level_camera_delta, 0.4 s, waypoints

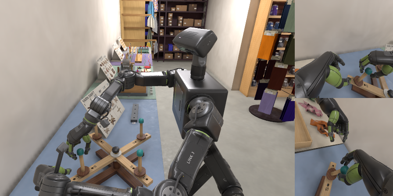R -275 549 624, -3 100 -1, -83 -3 -55, 31, tips 16 23 124, 24 69 126, 6 69 125, -10 42 57, -22 41 52. L -307 525 513, 12 63 76, 99 1 -16, 28, tips 15 -17 124, 15 -77 126, 6 -44 74, -10 -41 66, -21 -39 59. Base. Camera 772, 1 42 91, 100 -1 0

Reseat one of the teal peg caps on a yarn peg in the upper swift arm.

R501497500500500500499t499500500i499500500m500501500r500498508l501498506 L500500500500500500499t500500500i500500500m500500500r500500500l500500500 B500500500
